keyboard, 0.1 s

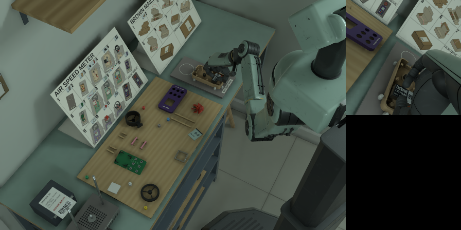R 174 1462 1263, 0 100 0, -82 0 58, 10, tips 22 35 129, 24 74 131, 8 54 76, -14 52 67. Base. Camera 2288, -1 81 59, 100 1 0

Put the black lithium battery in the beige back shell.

> f2 k1 q1 j1 x10
